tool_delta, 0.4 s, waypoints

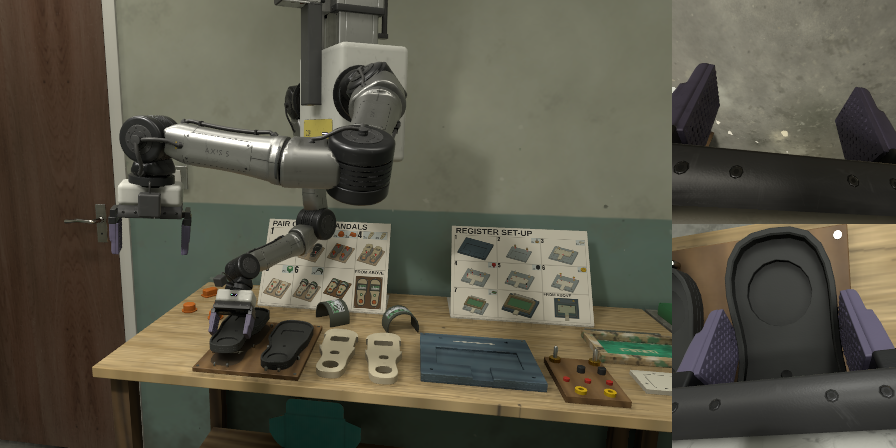R -262 506 1194, -8 74 -67, -99 0 11, 78. L -301 191 804, -8 100 5, 96 7 26, 94. Base. Camera 576, 0 19 98, 100 -1 0

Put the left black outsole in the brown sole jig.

R485500516500500500491 L500500500 B500500500
